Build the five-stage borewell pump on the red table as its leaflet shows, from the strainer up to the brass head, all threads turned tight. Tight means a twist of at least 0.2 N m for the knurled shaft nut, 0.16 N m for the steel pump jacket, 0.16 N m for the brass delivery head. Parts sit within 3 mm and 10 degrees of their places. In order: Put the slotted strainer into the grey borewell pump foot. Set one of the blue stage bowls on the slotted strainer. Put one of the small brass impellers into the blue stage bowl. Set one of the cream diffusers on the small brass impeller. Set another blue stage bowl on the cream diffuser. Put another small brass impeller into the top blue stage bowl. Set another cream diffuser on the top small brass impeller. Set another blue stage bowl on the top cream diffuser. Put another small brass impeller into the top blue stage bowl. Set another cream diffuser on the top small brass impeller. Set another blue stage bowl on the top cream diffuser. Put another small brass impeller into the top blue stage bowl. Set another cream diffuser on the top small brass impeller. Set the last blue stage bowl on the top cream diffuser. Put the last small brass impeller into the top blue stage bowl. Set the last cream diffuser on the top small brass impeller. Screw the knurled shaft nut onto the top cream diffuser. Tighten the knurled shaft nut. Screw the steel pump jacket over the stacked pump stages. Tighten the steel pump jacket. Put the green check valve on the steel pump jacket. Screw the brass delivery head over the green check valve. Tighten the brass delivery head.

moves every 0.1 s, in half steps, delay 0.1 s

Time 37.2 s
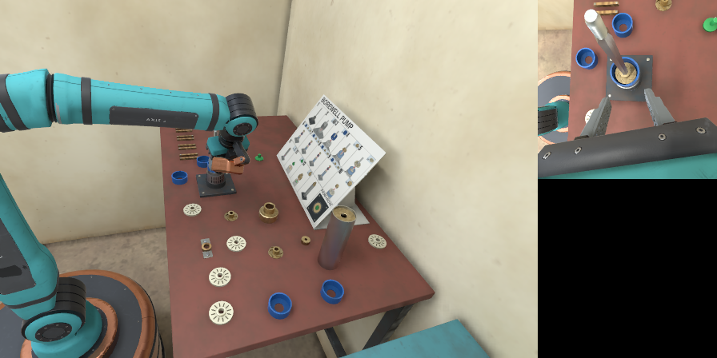C536 R476630437477590536584500553065

R403558403500488500500
R388560432500490500500
R403554458500492500500
R427542478
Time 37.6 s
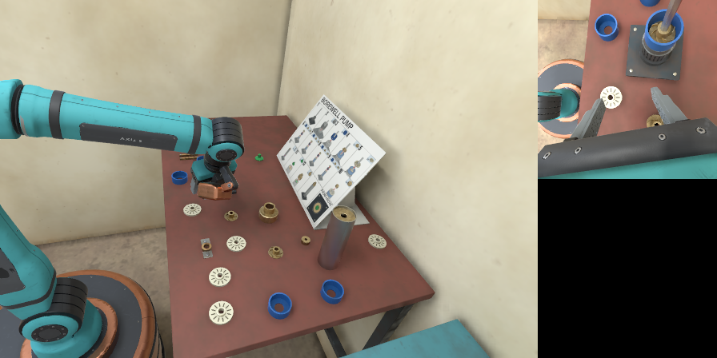C536 R466638420474590536581500559074

R457526489
R479514495
hold
hold
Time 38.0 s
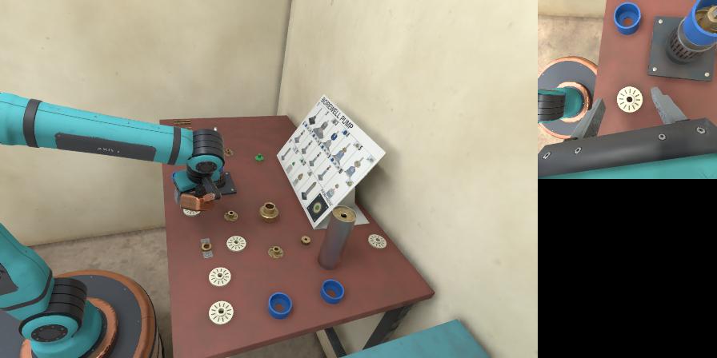C536 R457644417474590536580499560074

hold
hold
R498512500
R498526502
R498546502
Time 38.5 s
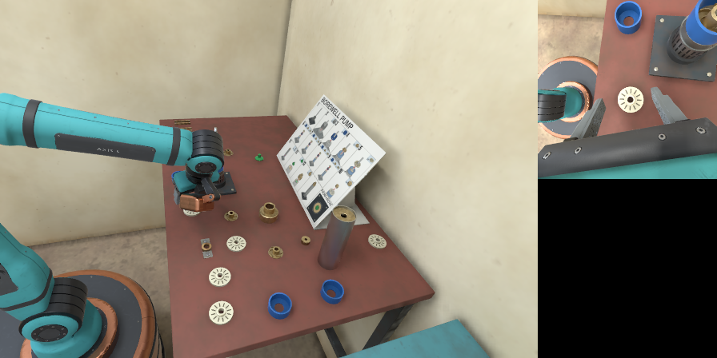C536 R456644417474590535580500560074

R498556500
R498552500
R498540500
R498522500
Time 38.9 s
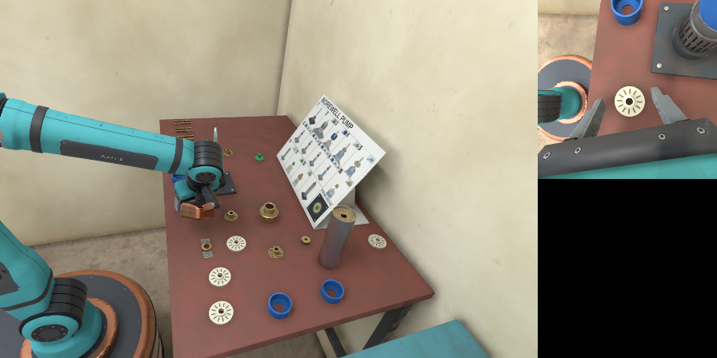C536 R456652417474590535580500560074

hold
hold
hold
R498498500500500500472
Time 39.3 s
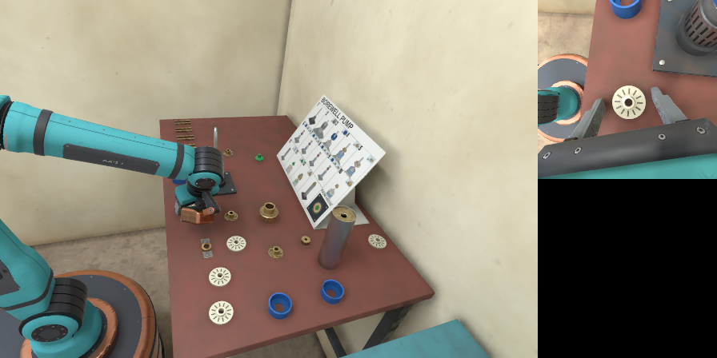C536 R456655417474590535580500560074

hold
hold
hold
hold
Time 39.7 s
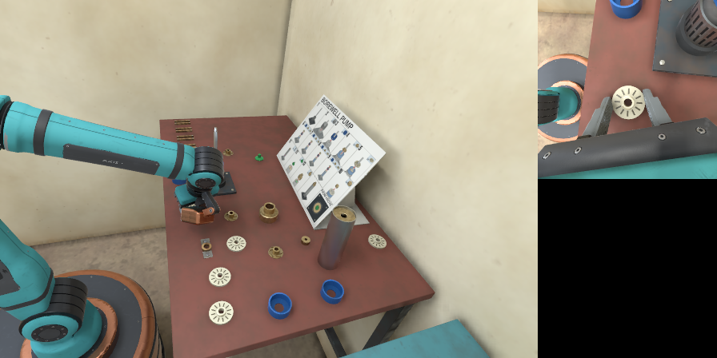C536 R456655417474590535580500560049

hold
R498484500
R498466500
R500432502
R501402506
R503370513
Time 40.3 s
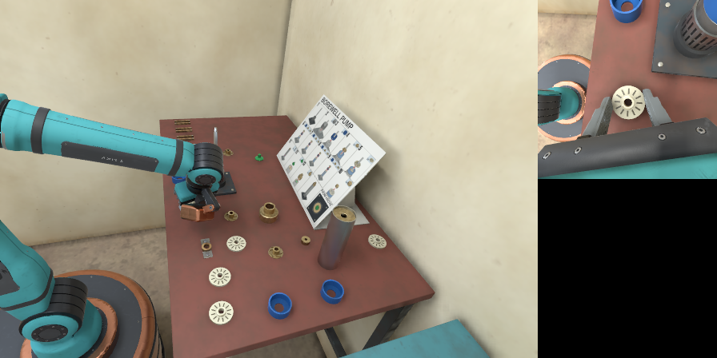C536 R456652417474590535580500560049

R506352518
R509342526
R513338534
R516342547
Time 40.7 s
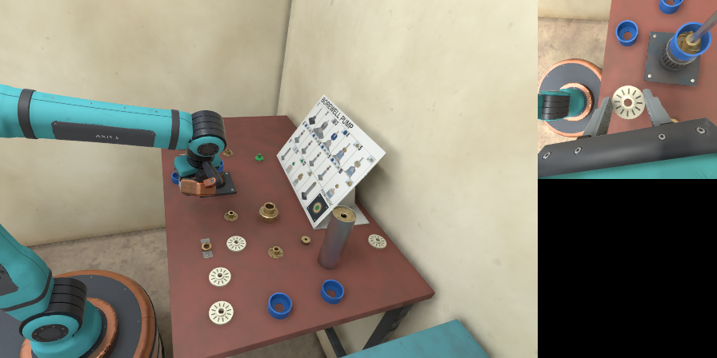C536 R457631419474590535580500560049

R522346560
R528360578
R536378598
R543416614
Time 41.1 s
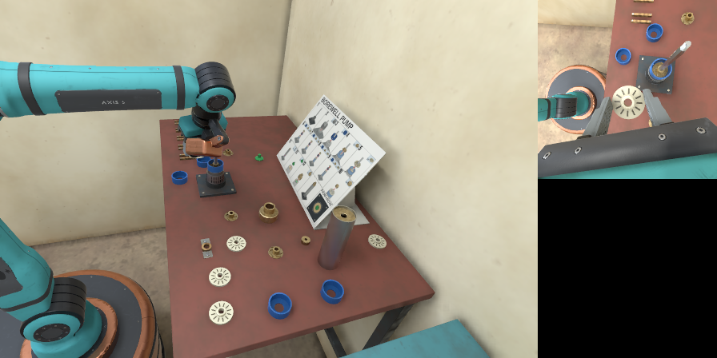C536 R460607428474590535580500560049

R545452620
R537482604
R528500578
R514504546
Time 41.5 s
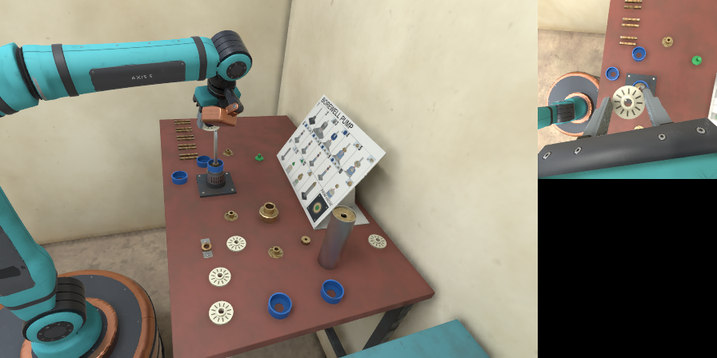C536 R467596445474590534580500560049

hold
R503500507500500500500
hold
R498498500
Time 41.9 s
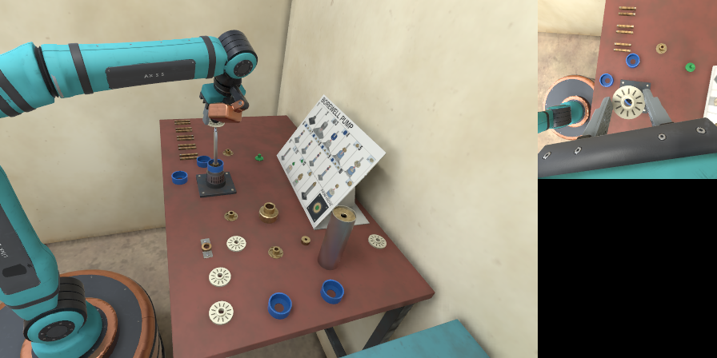C536 R469597451474590535580500560049

hold
R496500499
R496508499
R496520499
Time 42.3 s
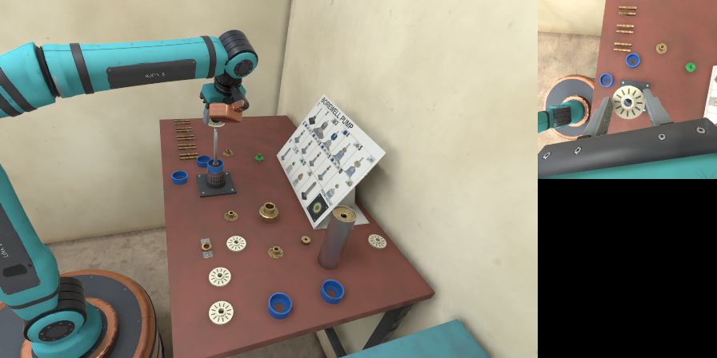C536 R469597451473590535580500560049

R496528499
R498530498
R498530498
R498532498
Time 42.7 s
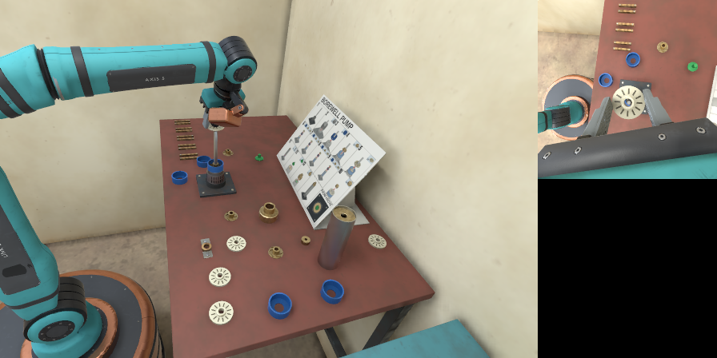C536 R469601451473590535580500560049

R498538498
R498548498
R498562500
R498574500
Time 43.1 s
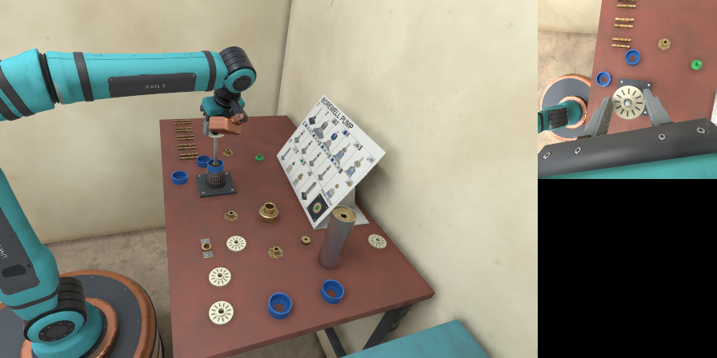C536 R469606451473590535580500560049

R496584499
R497586497
R498586498
R498580498
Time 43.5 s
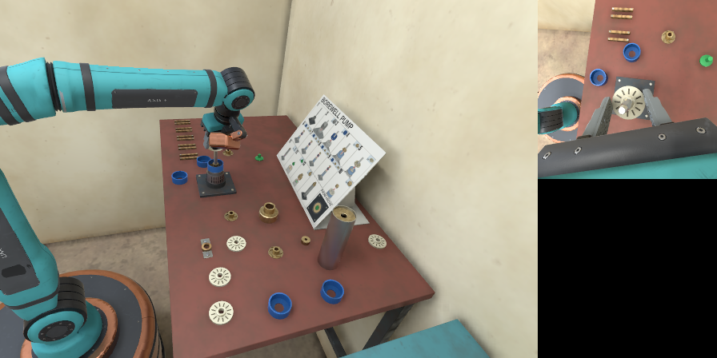C536 R469619451473590535580500560050

R498564498
R498546498
R498524498
R498512498
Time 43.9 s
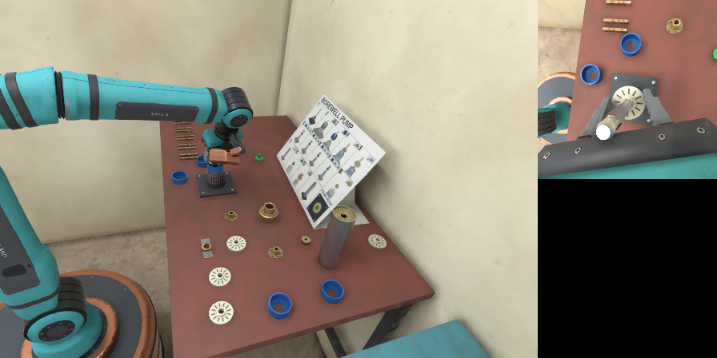C536 R469631451473590535580500560049

hold
hold
hold
R498496500500500500517
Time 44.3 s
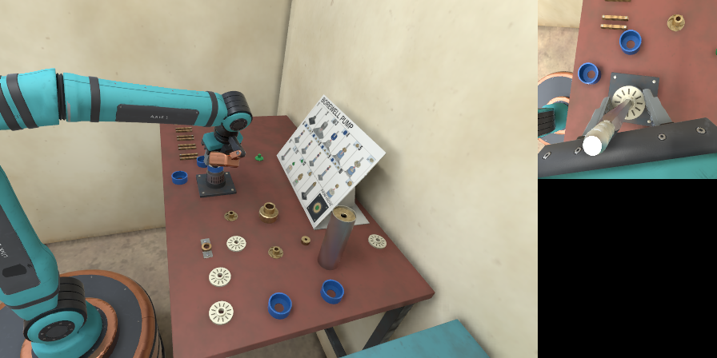C536 R469633451473590535580500560049

hold
hold
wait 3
R498486498
R498472498
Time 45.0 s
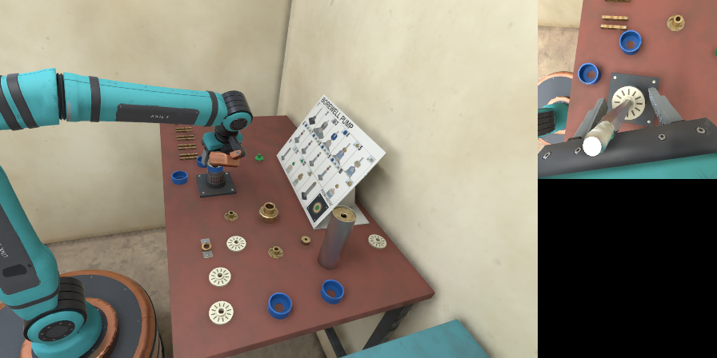C536 R469632451473590535580500560066

R498442498
R495416503500498498500
R487394522500486498500
R476386546498472498500
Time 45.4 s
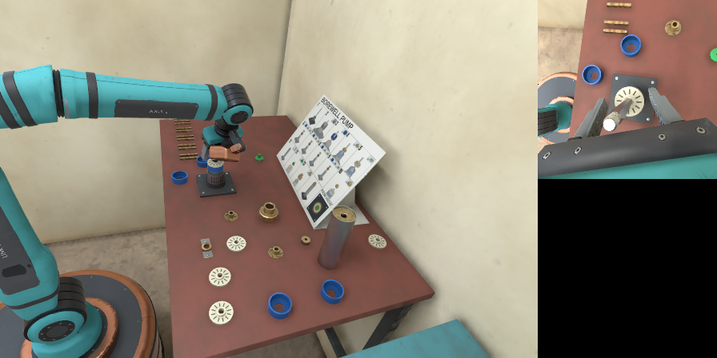C536 R469626451473590535580500561066

R459402583498450498500
R447432611497432497506
R439484628497418497500
R440536626497410495500
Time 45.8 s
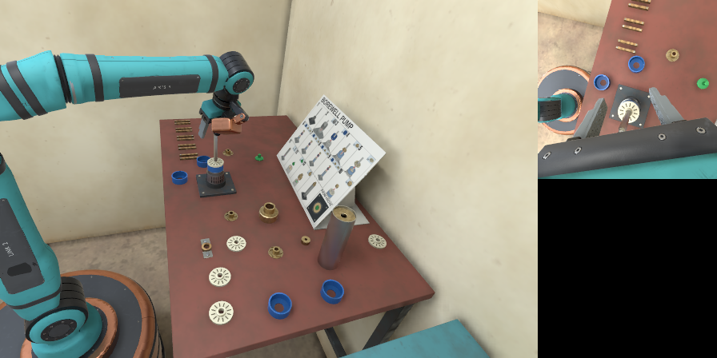C536 R464610461469591528565500576072

R449588601497412495500
R462624571499418496500
R475642540499436496500
R486642519500456498500
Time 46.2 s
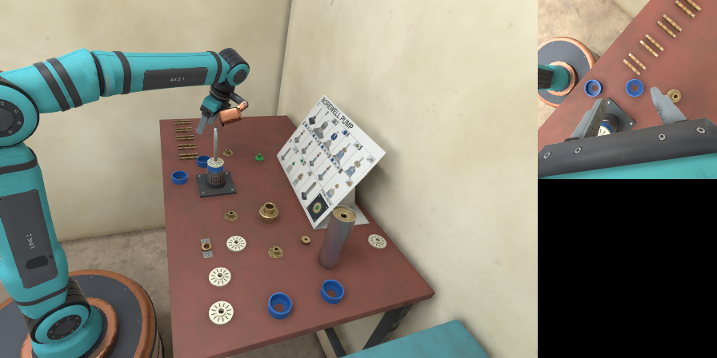C536 R456620478463592509524501597072

R492616507
R496584501
R498548498
hold
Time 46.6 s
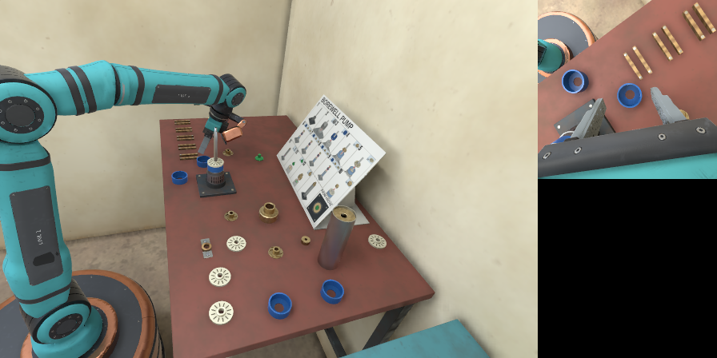C536 R455640481462593502505501600072

hold
hold
hold
R498512498
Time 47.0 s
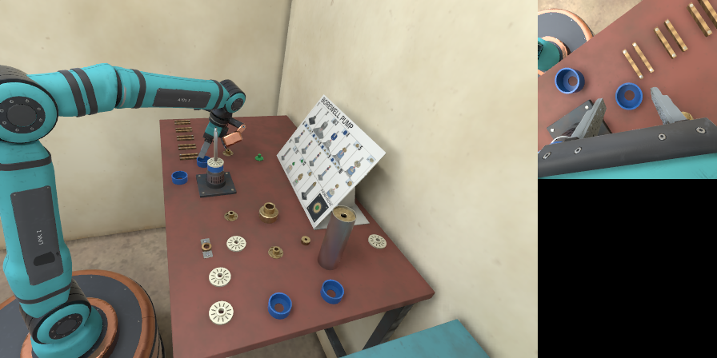C536 R454643481462593502505500600072

R498526498
R497546497
R497556497
R497552497
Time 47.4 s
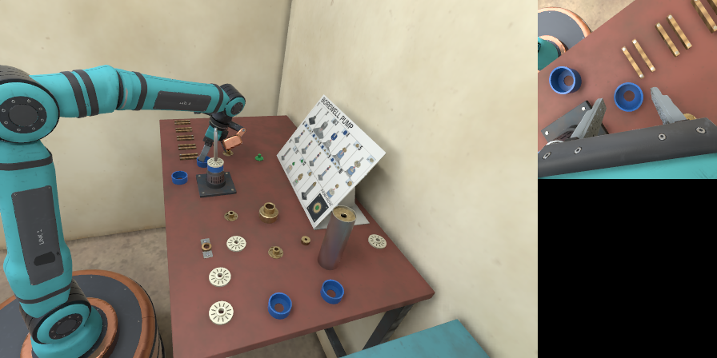C536 R454647481462593502505500600072

R498538498
R498522498
hold
hold
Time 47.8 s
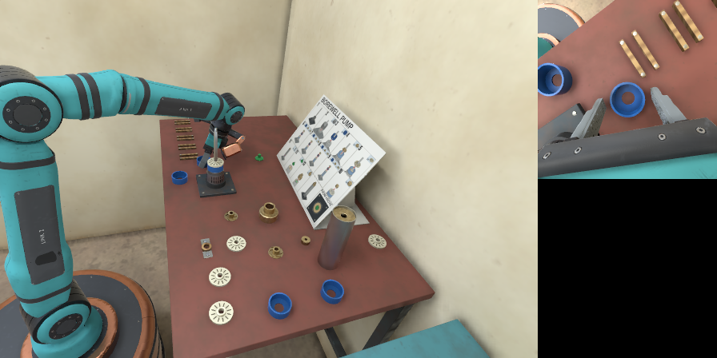C536 R454654481462593502505500600072

hold
R498498500500498498474
hold
hold
R498496498500500500500
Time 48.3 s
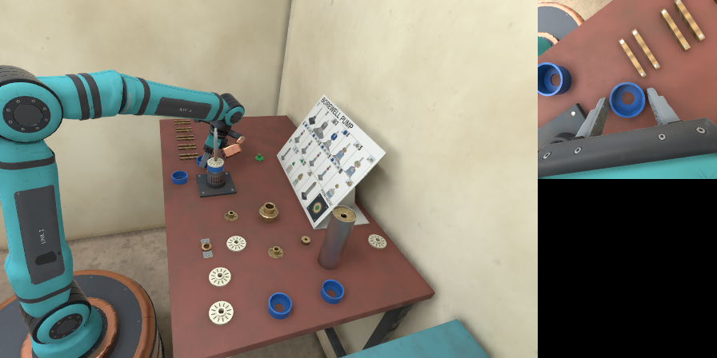C536 R454654481463593501505500600052

hold
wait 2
R498484500
R498466498500502500500
R499434496502504500500
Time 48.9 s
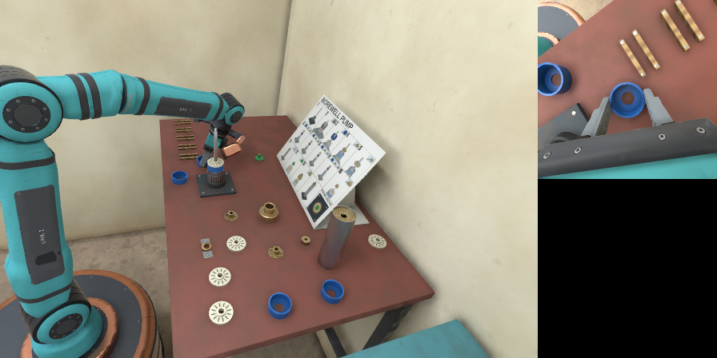C536 R454653481463593501505500600051

R502402492502508500500
R505372487500514500500
R506352481500518500500
R510342474500522500500
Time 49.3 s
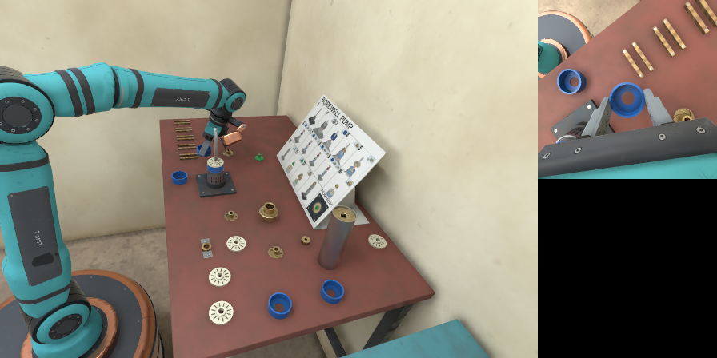C536 R455639480463593504510500600051

R512340466500524500500
R518342457500524502500
R522346445500524502500
R530358427500524502500
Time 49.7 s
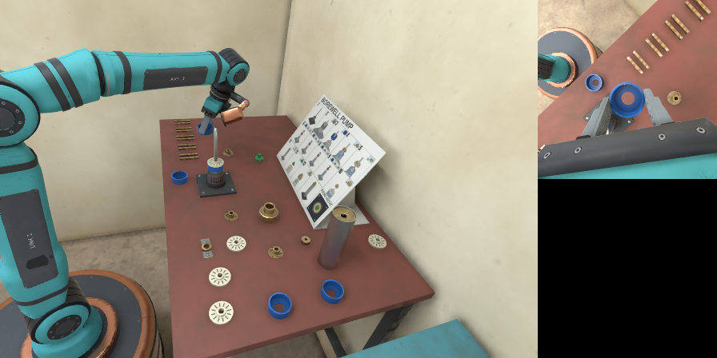C536 R458615475464593508522500598051

R541376409500524500500
R548412394500522500500
R552446386500518500500
R544480401500512500500
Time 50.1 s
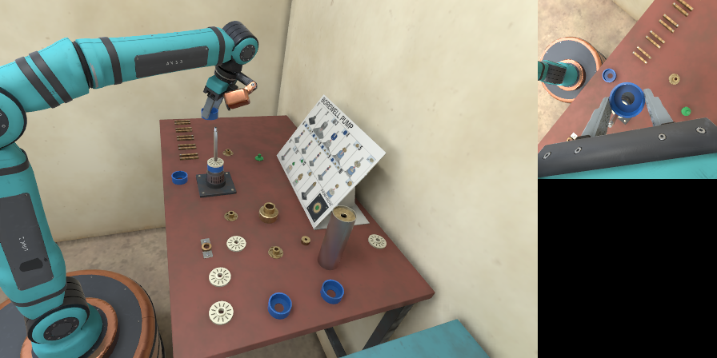C536 R464596461465593513534500594051

R533498425498508500500
R518504457
R507504477
hold
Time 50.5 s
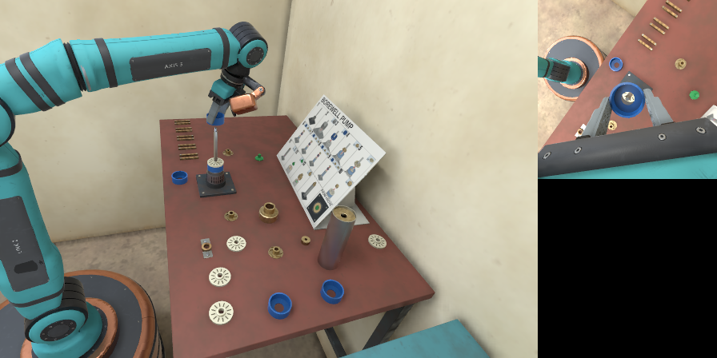C536 R469595451465593515539500592051

hold
hold
hold
R498512500
R496528499
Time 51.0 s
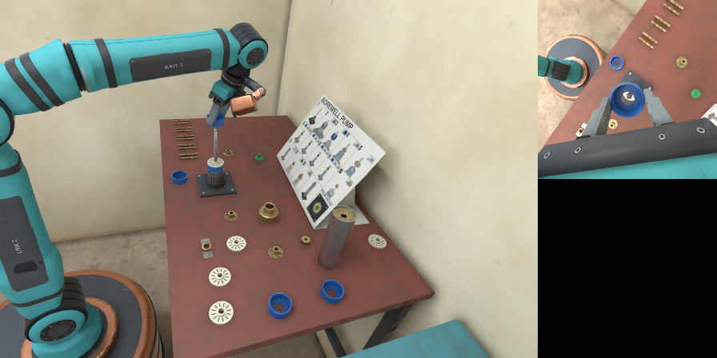C536 R470596450465593514539500592051

R496556499
R497576497
R497594497
R498602498
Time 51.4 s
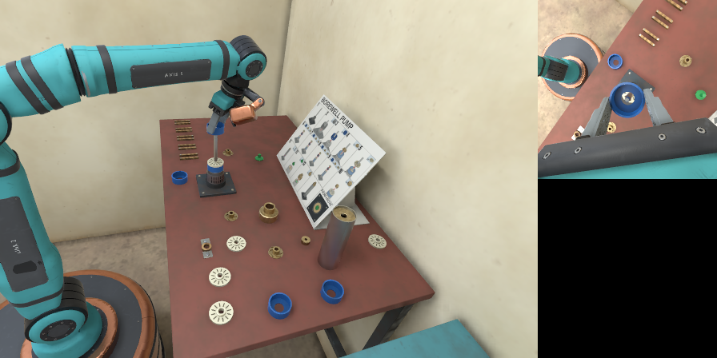C536 R470605450465593514539501592051

R498604498
R498600498
R498586498
R498568498
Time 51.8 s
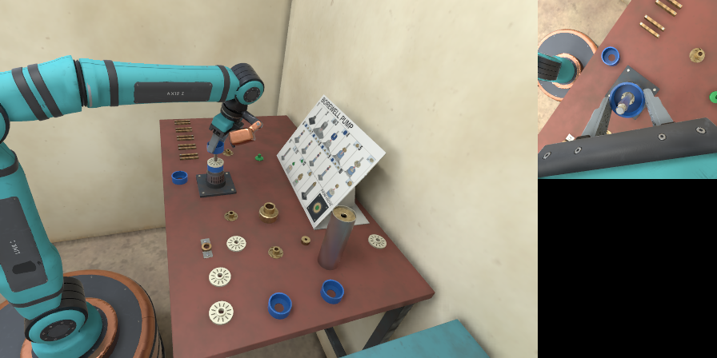C536 R470621450465593514539501592051

R498548498
R498534498
hold
R497508497
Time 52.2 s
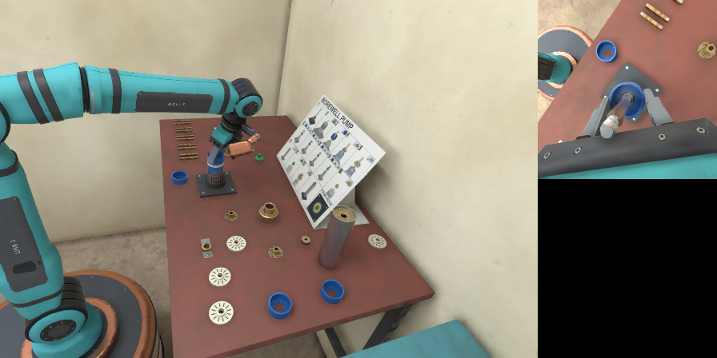C536 R470629450465593514539500592051

hold
hold
hold
hold
R498498498502500500515
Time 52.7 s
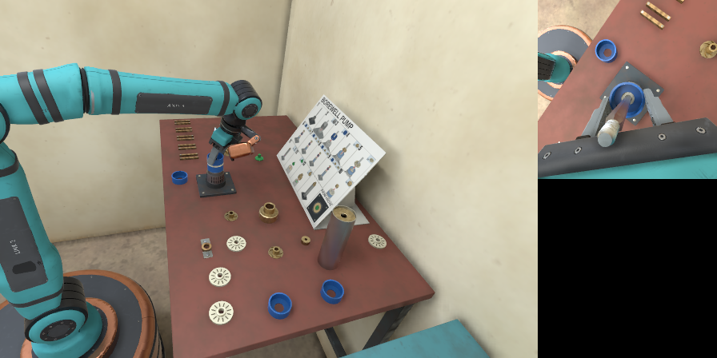C536 R470630450465593514539500592051

hold
hold
hold
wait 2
R498482500
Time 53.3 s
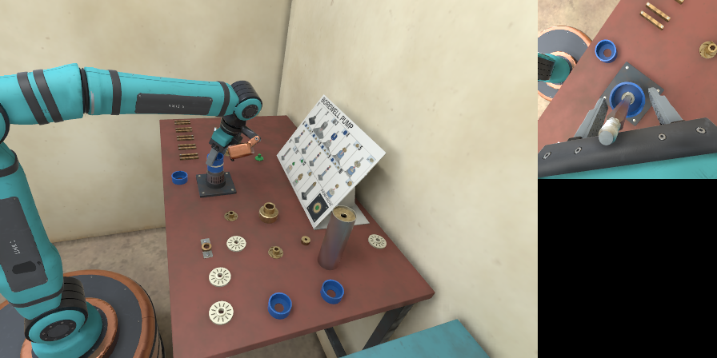C536 R470630450465593515539500592066

R498464500
R496426501
R488396508
R469376530
